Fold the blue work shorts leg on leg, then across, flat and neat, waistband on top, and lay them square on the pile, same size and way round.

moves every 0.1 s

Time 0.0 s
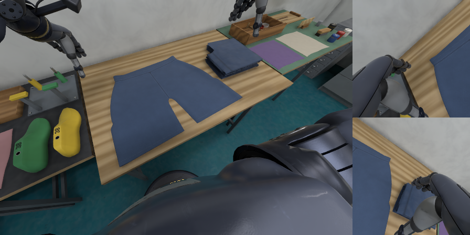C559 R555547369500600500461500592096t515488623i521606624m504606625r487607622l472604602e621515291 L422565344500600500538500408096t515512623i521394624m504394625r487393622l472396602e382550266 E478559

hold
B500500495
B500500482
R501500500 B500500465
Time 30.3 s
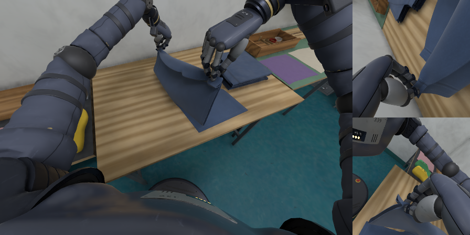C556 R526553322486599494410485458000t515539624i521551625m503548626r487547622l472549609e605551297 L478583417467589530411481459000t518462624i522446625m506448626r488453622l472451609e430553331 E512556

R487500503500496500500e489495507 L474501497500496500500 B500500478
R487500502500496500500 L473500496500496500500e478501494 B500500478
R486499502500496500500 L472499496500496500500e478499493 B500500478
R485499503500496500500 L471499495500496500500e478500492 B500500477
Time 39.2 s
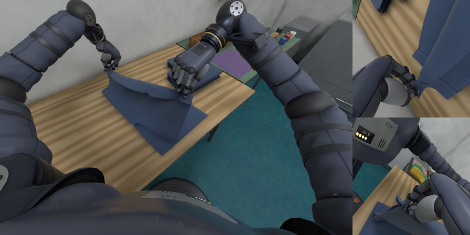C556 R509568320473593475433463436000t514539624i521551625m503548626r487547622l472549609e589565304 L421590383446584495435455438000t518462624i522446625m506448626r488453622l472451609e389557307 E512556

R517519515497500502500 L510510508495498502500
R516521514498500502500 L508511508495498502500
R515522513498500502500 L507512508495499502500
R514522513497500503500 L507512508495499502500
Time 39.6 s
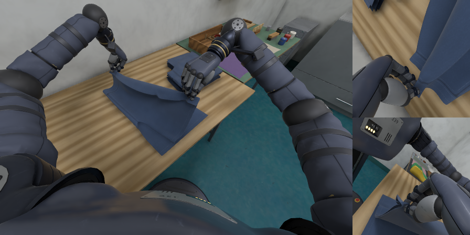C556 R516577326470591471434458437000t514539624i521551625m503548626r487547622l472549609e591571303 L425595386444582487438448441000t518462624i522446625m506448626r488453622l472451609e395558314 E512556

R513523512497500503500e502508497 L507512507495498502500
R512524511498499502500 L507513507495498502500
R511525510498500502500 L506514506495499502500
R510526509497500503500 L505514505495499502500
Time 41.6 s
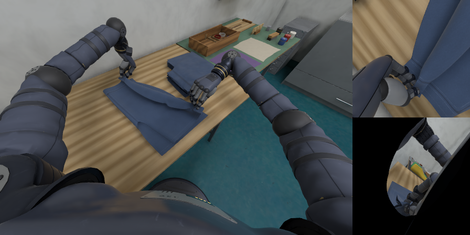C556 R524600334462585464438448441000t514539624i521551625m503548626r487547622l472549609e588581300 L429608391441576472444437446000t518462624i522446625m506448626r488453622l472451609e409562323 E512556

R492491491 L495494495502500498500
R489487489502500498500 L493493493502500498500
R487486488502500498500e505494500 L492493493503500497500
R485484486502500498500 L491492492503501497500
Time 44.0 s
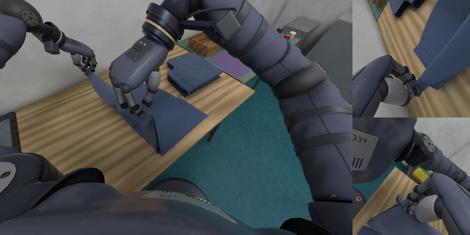C556 R482555294487598487429482432000t514539624i521552626m503549626r487547622l472549609e572549311 L406583368469595503429479432000t518462624i522445626m506448627r488453622l472451609e372553282 E512556

L499499499
hold
hold
hold
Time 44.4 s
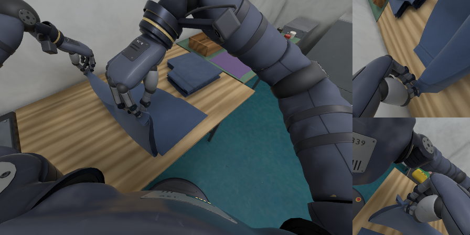C556 R482554293487598487429482432000t514539624i521552626m503549626r487547622l472549609e571549310 L405583367469595503429479432000t518462624i522445626m506448627r488453622l472451609e372553282 E512556

R500500500501500500500
hold
L499500500
hold
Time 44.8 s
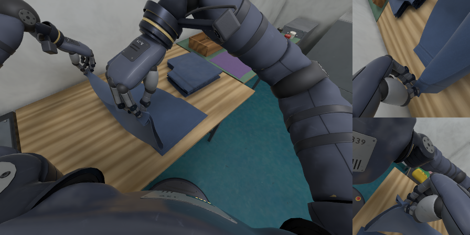C556 R482555293487598488429482431000t514539624i521552626m503549626r487547622l472549609e571549310 L405583368469595503429479432000t518462624i522445626m506448627r488453622l472451609e372553282 E512556

hold
L500499499
hold
hold
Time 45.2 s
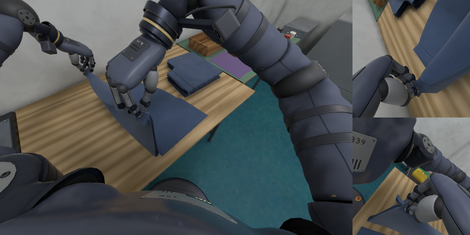C556 R482555293487598488429483431000t514539624i521552626m503549626r487547622l472549609e571549310 L405583367469595503429479432000t518462624i522445626m506448627r488453622l472451609e372553282 E512556

hold
L500500500
hold
hold
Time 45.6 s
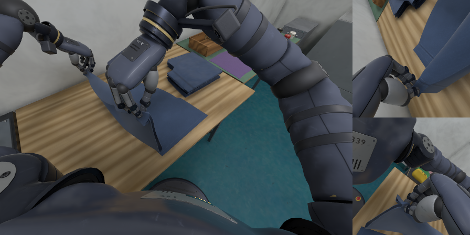C556 R482554293487598488429482431000t514539624i521552626m503549626r487547622l472549609e571549310 L405583367469595503429479432000t518462624i522445626m506448627r488453622l472451609e372553282 E512556

hold
hold
hold
hold
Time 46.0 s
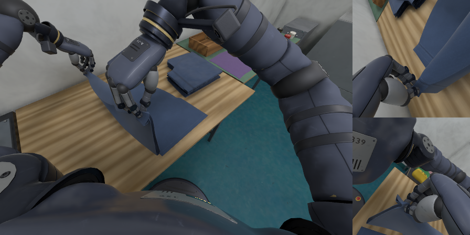C556 R482555293487598488429482431000t514539624i521552626m503549626r487547622l472549609e571549310 L405583367469595503429479432000t518462624i522445626m506448627r488453622l472451609e372553282 E512556

hold
hold
hold
hold
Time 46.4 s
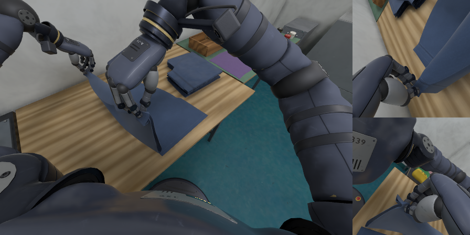C556 R482555293487598488429482431000t514539624i521552626m503549626r487547622l472549609e571549310 L405583367469595503429479432000t518462624i522445626m506448627r488453622l472451609e372553282 E512556

hold
hold
hold
hold
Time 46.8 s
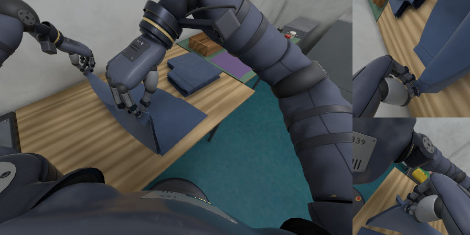C556 R482555293487598488429482431000t514539624i521552626m503549626r487547622l472549609e571549310 L405583367469595503429479432000t518462624i522445626m506448627r488453622l472451609e372553282 E512556

hold
hold
hold
hold
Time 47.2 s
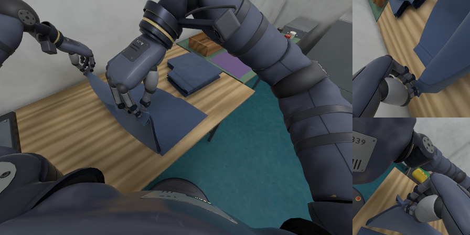C556 R482555293487598488429482431000t514539624i521552626m503549626r487547622l472549609e571549310 L405583367469595503429479432000t518462624i522445626m506448627r488453622l472451609e372553282 E512556

hold
hold
R500507499 L501504500
R500514499500500499500 L502509501
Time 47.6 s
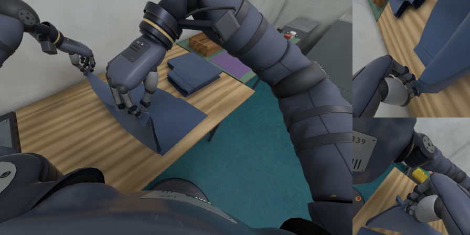C556 R482556293487598488429483431000t514539624i521552626m503549626r487547622l472549609e572550311 L405583367469595503429479432000t518462624i522445626m506448627r488453622l472451609e372553282 E512556

R501517500 L502511501
R502518501 L502511501
R506518505499500501500 L505510503499500501500
R511517510498500502500 L507509506497500502500
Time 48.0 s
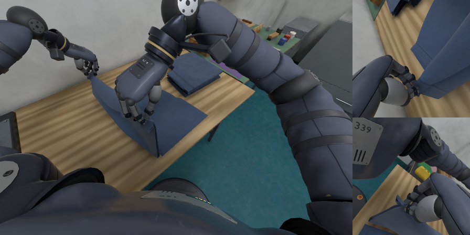C556 R483564294487598488429482432000t514539624i521552626m503549626r487547622l472549609e574555310 L406588368468595503430478433000t518462624i522445626m506448627r488453622l472451609e372554283 E512556

R514517513498500502500 L508509507496499503500
R515517513498501502500e515514495 L508509507496499503500
R514517512498500502500e514512495 L508509507497500503500
R513516512498500502500 L508508507497500503500
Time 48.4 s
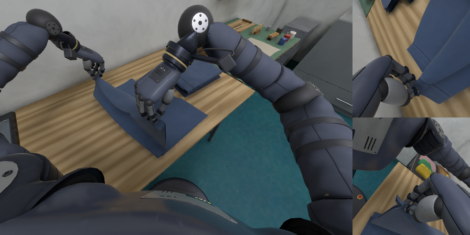C556 R489571299484598484430478432000t514539624i521552626m503548626r487547622l472549609e580562308 L409592371464593497431471433000t518462624i522445626m506448626r488453622l472451609e375556289 E512556

R513517512498500502500 L507508507496500503500
R514517512498500502500 L508509507496500503500
R514517512498500502500 L508509507496500503500
R514517512498500502500 L508508507497499503500
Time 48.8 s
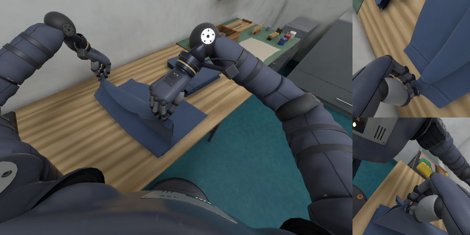C556 R494578305481596481430473433000t514539624i521552626m503548626r487547622l472549609e585569305 L413596374460591491433464435000t518462624i522445626m506448626r488453622l472451609e380558296 E512556

R514517512 L507509507497499503500
R513517512499500501500 L507509507496500503500
R513517513498500502500 L508509507496500502500
R514517513498500502500 L508509507496500503500
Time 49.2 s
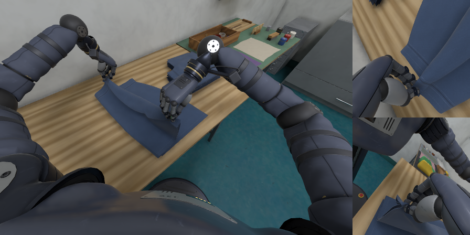C556 R500586310478595479431470434000t514539624i521552626m503548626r487547622l472549609e588574302 L416600377457589485435458437000t518462624i522446626m506448626r488453622l472451609e384560302 E512556

R514517512498500502500 L507509507496500503500
R514517512498500502500 L508509506496500503500
R513517512498500502500 L508509506497499503500
R513516512498500502500e505505496 L507509507497499503500
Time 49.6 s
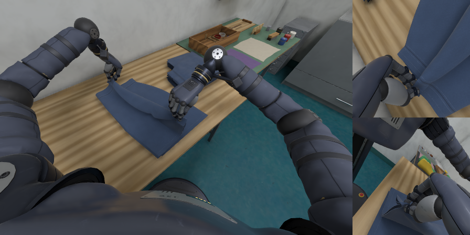C556 R506594316475594476432465435000t514539624i521552626m503548626r487547622l472549609e590579300 L419604380453586480437451439000t518462624i522446626m506448626r488453622l472451609e390562308 E512556

R514517512498500502500 L507509508496500503500
R514517512498500502500 L507509508496500503500
R513517512 L508509507496499503500
R513517512499500502500 L508509506497499503500
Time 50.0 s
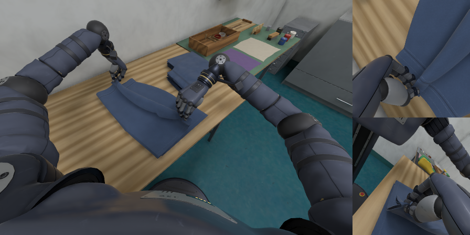C556 R512601321472592473433461436000t514539624i521552626m503548626r487547622l472549609e592581298 L422608383449582474440445442000t518462624i522446626m506448626r488453622l472451609e396563313 E512556

R513517512498500502500 L507509507497500503500
R514517512498500502500 L507509507496500503500
R513517512498500502500 L508509507496500503500
R512516511 L507508506497500503500
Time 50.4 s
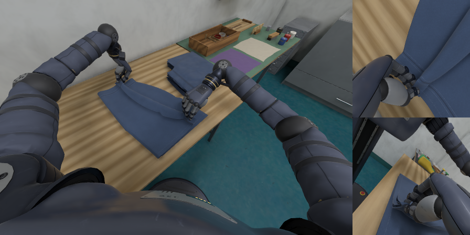C556 R517609327469590470435457438000t514539624i521552626m503548626r487547622l472549609e591584297 L425612386446578469443439445000t518462624i522446626m506448626r488453622l472451609e403564319 E512556

R508509507499500501500 L504505504
hold
L500499499500500500500
L500499499
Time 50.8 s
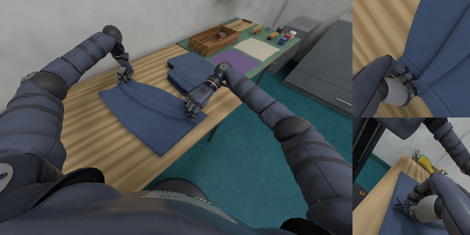C556 R519611329468590469435456438000t514539624i521552626m503548626r487547622l472549609e591585297 L426613387445577468444437446000t518462624i522446626m506448626r488453622l472451609e406565320 E512556

hold
hold
R502502501 L501501501499500500500
R503503503 L502501502
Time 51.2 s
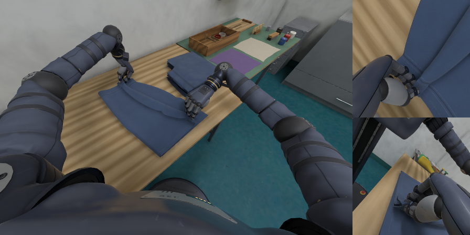C556 R520612329468590469435456438000t514539624i521552626m503548626r487547622l472549609e591585297 L426614387445577467444437446000t518462624i522446626m506448626r488453622l472451609e406565320 E512556

R505505504 L503502503499499501500
R506505505499499501500 L503502503499499502500
R506506505 L503503503498500502500
R506506505 L503503503498500501500
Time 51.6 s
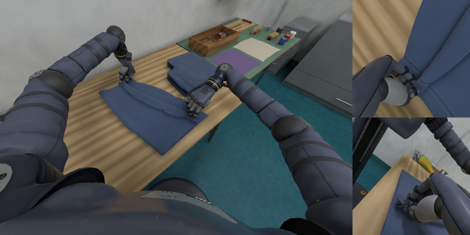C556 R522614331468589468436455438000t514539624i521552625m503548626r487547622l472549609e589585297 L427615389444575465445435448000t518462624i522446626m506448626r488453622l472451609e409565322 E512556

R506506505 L504503503498500501500
R505506505499500501500 L503502502
R504505504 L503502502499500501500
R504504503 L502502502
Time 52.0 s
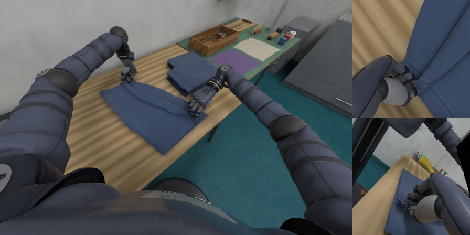C556 R524616333466588467437453438000t515539624i521551625m503549626r487547622l472549609e588585298 L429616390443574464446433449000t518462624i522446626m506448626r488453622l472451609e413565324 E512556

R503502502
hold
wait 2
R500500500t506537480i498479490 L500499500t502464481
R499500499t504527487i499487494m501496496r500505500l499505501e502497500 L499498499t501474488i498514494m499507495r499495500l499495501
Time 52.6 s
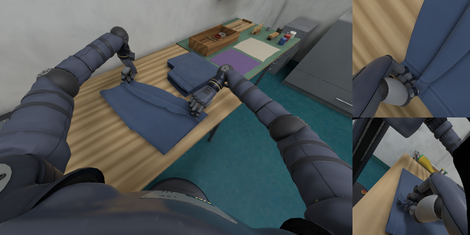C556 R524616334467588467437453438000t515539624i521551625m503549626r487547622l472549609e588585298 L429616390443574464446433449000t518462624i522446626m506448626r488453622l472451609e413565324 E512556

R498499498t501504497i500506500m501510500r500513500l499511501 L498498499t498496497i499498498m498493498r500490500l498487501
R498499498t500488500i500515500m501516500r500515500l500519500 L498498499t497511501i500488500m498488500r499481500l499481501
R498499498t500484500i500517500m501513499r500517501l500513500 L498498498t498515501i500487500m499487499r500486500l501486500
R498498498m500513500r500511500l501506499 L499498498t498516501i500488500m500488500r501491500l501493499
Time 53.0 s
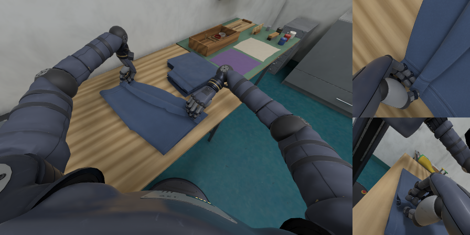C556 R523616333467589467436453438018t515531624i521564626m504562625r487563622l472566610e589585298 L428615389443574464446433449019t515469624i521435625m504437625r487436622l471433610e412565324 E512556

R498498498t500494501i500505500m500507501l501505499 L499498498t499507500i500496500m500494500r501495500l501496499
R498498498m500503501 L498498498t500501500
R498498498i500499500 L498498499
R498498498 L499498499i500501500
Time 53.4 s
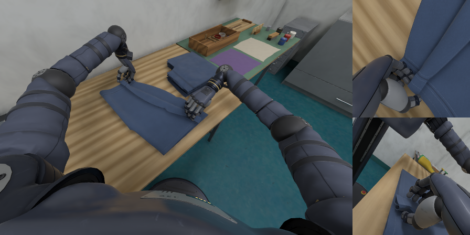C556 R522615332467589467436453438029t515525625i521569626m504569625r487569622l473571609e589585298 L427614388443574464446433449030t515476624i521431625m504431625r488431622l472430609e411564323 E512556

L499498499t500499500
R500500500 L500499500
R503499503501500499500 L503499503501500499500
R506498505503500497500 L506498505502500498500
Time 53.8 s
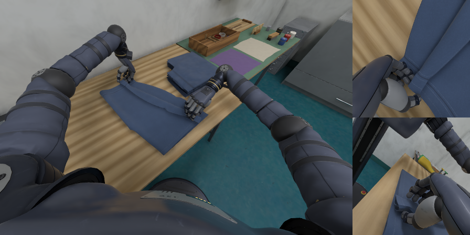C556 R523615332467589468436454438029t515525625i521569626m504568625r487569622l473571609e589585298 L427614389443574464446434448029t515475624i521431625m504431625r488431622l472429609e411564323 E512556

R507498506504500497500 L507497506503500497500
R507498507503500497500 L507497506503500496500e500495501
R507497507503500496500 L507498506503500496500e501496502
R507497506503500496500 L507498507504499497500
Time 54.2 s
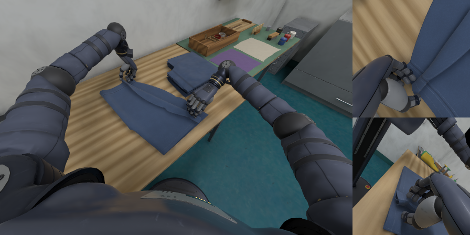C556 R526614335472592473434461436029t515525625i521569626m504568625r487569622l473571609e590582299 L431613392447579468443439445029t515475624i521432625m504431625r488431622l472429609e412563324 E512556

R507498506503500497500 L507498506503500497500
R507498506503500497500 L507497506503500497500
R507498506503500497500 L507497507503500497500
R507498506503500497500 L507498506503500497500
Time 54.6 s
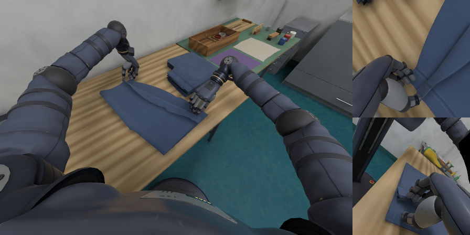C556 R529614338476594477432467434029t515525625i521569626m504568625r487569622l473571609e590579300 L434612395451582471440444442029t515475624i521432625m504431625r488431622l472429609e413563324 E512556

R505499504502500498500 L504499504502500498500
R501499501501500499500 L501500501501500499500
R500500500
hold
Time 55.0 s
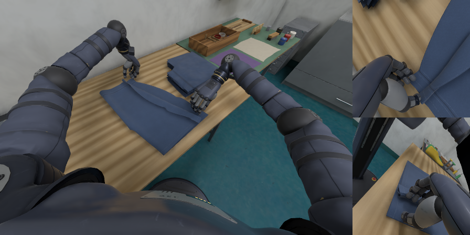C556 R530613339478595479432470434029t515525625i521569626m504568625r487569622l473571609e590578300 L435612396453584473439447441029t515475624i521432625m504431625r488431622l472429609e413563324 E512556

R499500499 L501499499
R496497499501500499500 L502497497501500498500
R493493499502500498500 L503495494503500496500
R491490498503500497500 L503493491504500495500
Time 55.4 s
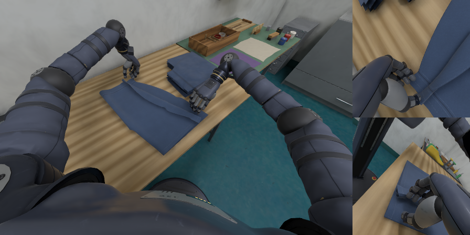C556 R529612339480596480431471433029t515525625i521569626m504568625r487569622l473571609e590578300 L436611395455586475438450440029t515475624i521432625m504431625r488431622l472429609e410564323 E512556

R489489498504500496500 L503492490504500494500
R487490497504500496500 L504491489504499494500
R485493496503500496500 L506491488504499493500
R483497495503500497500e496496503 L506491487505500492500
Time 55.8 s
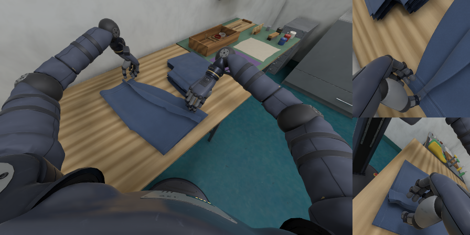C556 R524608338486598485430479432029t515525625i521569626m504568625r487569622l473571609e589575302 L438607390463591480434460437029t515475624i521432625m504431625r488431622l472429609e402565318 E512556

R480499494503500497500e495496503 L505492484506500492500
R479499492503500497500 L505495477506499492500
R478500492503500497500 L505499471505499492500
R478500493504500497500 L505501469505500492500
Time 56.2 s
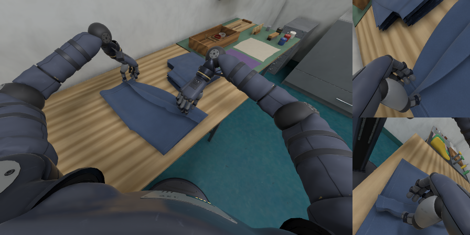C556 R515608335490599490429486431029t515525625i521569626m504568625r487569622l473571609e586575303 L441606381475596489430474433029t515475624i521432625m504431625r488431622l472429609e391566308 E512556

R478500492504500496500 L505502469505500492500
R478500492503500496500 L505502469505500492500
R478501492503500497500 L505503469505500492500
R479502493503500497500 L505504471504499492500
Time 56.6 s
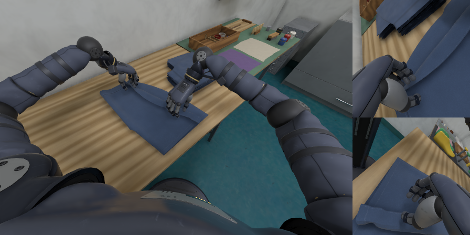C556 R505608332496600495428494431029t515525625i521569626m504568625r487569622l473571609e581574305 L444607368486599497428488432029t515475624i521432625m504431625r488431622l472429609e380565295 E512556

R481503494503500497500 L506505473504499493500
R483507496503500498500e491498503 L508507477503500494500
R486510497502500499500 L510510480502500496500
R491512499501500499500 L509513485502500497500
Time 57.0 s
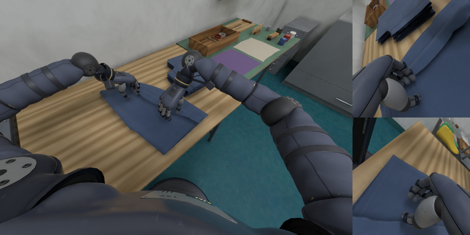C556 R498611330500600499428499430029t515525625i521569626m504568625r487569622l473571609e576573306 L448610358495600502428498431029t515475624i521432625m504431625r488431622l472429609e375562286 E512556

R496513500 L507514491
R500512500 L505514496
R502510502 L504514500
R506506505 L507508505
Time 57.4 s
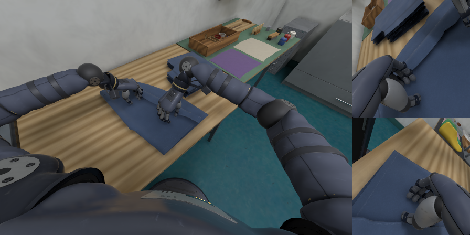C556 R497616330500600499428500430029t515525625i521569626m504568625r487569622l473571609e575576306 L451616355496600503428500431029t515475624i521432625m504431625r488431622l472429609e374563285 E512556

R509502508 L511503510
R511500510 L513500512e509507515
R511500511 L513499512
R511500510 L513499512
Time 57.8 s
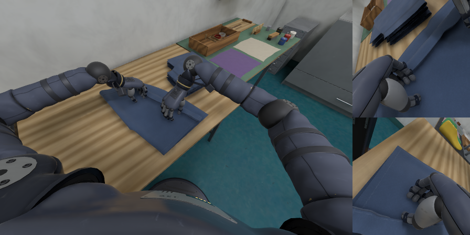C556 R501617334500600499428500430029t515525625i521569626m504568625r487569622l473571609e576575306 L455616360496600503428500431029t515475624i521432625m504431625r488431622l472429609e378567291 E512556

R511499509 L513500511
R511499510 L513500512
R510500510 L513500512
R510500509 L513500512
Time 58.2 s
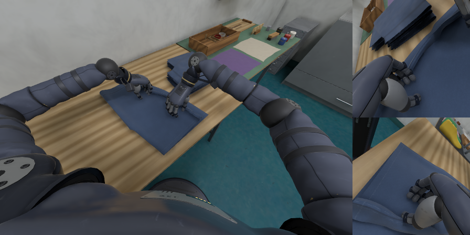C556 R506617339500600499428500430029t515525625i521569626m504568625r487569622l473571609e577575306 L461616365496600503428500431029t515475624i521432625m504431625r488431622l472429609e383570297 E512556

R510500510 L512500512
R511500510 L512500511m500501500
R511500509 L513500511
R511500510 L513500512
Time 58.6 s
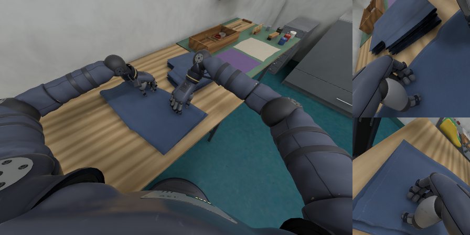C556 R510617343500600499428500430029t515525625i521569626m504568625r487569622l473571609e578574306 L467617371496600503428500431028t515475624i521432625m504432625r488431622l472429609e389573303 E512556

R510500510 L513499512
R510499510 L513499512
R510499510e501492501 L513500511
R510500509e501493501 L513500511
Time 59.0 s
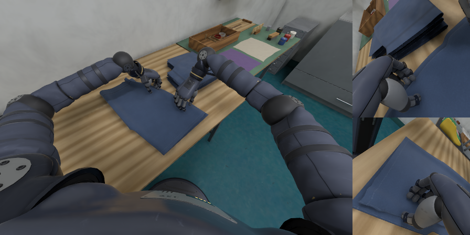C556 R515617348500600499428500430029t515525625i521569626m504568625r487569622l473571609e577572307 L472617376496600503428500431028t515475624i521432625m504432625r488431622l472429609e394575308 E512556

R511500509 L512499511
R509495508 L509495509
R505489505 L506489506
R502483502 L503482502
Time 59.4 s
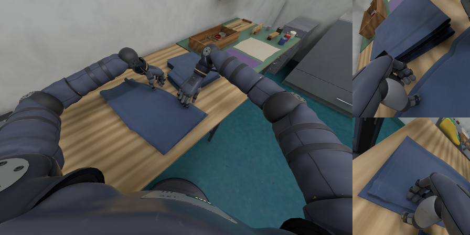C556 R518614351500600499428500430029t515525625i521569626m504568625r487569622l473571609e577569307 L476614380496600503428500431028t515475624i521432625m504432625r488431622l472429609e399575312 E512556

R500479500 L500479500
R499477498 L498477498
R498479498 L498479497
R498487498 L499487498
